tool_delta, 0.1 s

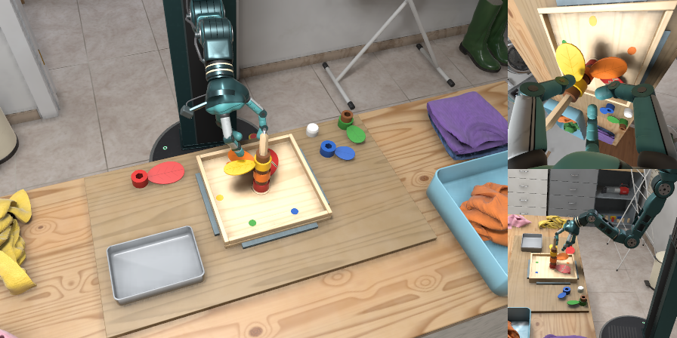R -3 809 719, 34 89 -30, 24 23 94, 44, tips 0 -39 153, 12 7 136, -34 19 153. Camera 966, 2 78 62, 100 -3 0

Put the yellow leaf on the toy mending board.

R493496505500500500499i500501500m500500500
